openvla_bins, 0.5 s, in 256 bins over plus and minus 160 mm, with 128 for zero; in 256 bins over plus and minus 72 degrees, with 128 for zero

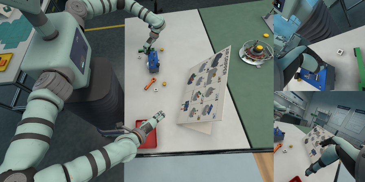R 70 126 636, 22 -7 97, 82 -52 -23, 81, tips 13 -10 103, 18 89 104, 3 90 105. L 80 -283 1000, 12 46 88, 70 -66 25, 11, tips 21 -28 103, 13 -53 104, 3 -52 104. Base. Camera 1714, -12 -45 -88

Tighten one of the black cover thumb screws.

129 128 128 128 128 128 255 128 128 128 128 128 128 128 128 128 129 128 128 128 128 128 44 140 150 138 126 111 135 127 119 132 128 128 128
